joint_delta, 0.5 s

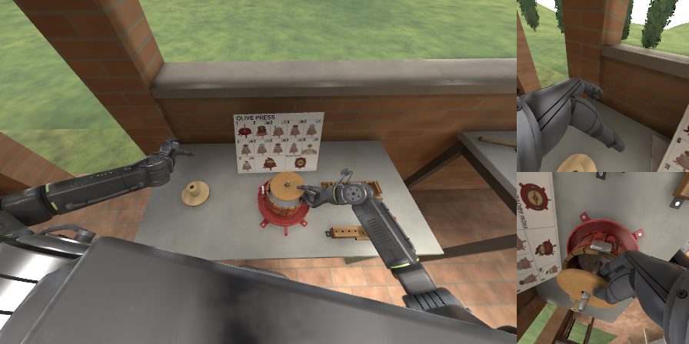R joints 10 31 -28 101 68 -66 129, 455 -75 193, 25 96 -14, -7 -13 -99, 7, tips 12 27 104, 21 47 106, 6 48 105, -8 36 47, -18 35 42. L joints 3 76 -35 120 -7 -56 153, 496 382 280, 70 -29 -66, -44 -89 -7, 81, tips 13 11 103, 20 -90 104, 5 -89 105, -8 -33 58, -18 -32 53. Torso joints 877. Base. Camera 122 16 775, 54 11 -83, 20 -98 0

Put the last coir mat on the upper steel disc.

R498501501501501501498506t500496501i500503500m500502500r500500500l500499501 L440499479464451546535481t500484502i500515502m500512500r500500498l500499497 B500500500
